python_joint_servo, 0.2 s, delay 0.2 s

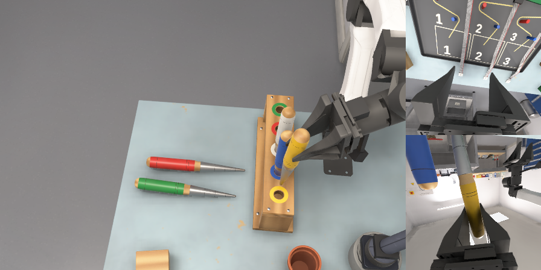R joints 88 -34 112 40 154 21, 213 -80 1118, 91 35 -21, -38 92 -9, 27. L joints 1 22 77 78 91 1, 399 297 926, 6 2 -100, 0 100 2, 75. Camera 320 307 1795, 7 -51 -86, -99 -10 -2
right.servo_j([1.544, -0.588, 1.962, 0.697, 2.696, 0.370])
right.gripper.move(0.027)
left.servo_j([0.018, 0.381, 1.341, 1.362, 1.596, 0.018])
left.gripper.move(0.075)

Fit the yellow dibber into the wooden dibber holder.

right.servo_j([1.546, -0.604, 2.009, 0.654, 2.710, 0.388])
right.gripper.move(0.017)
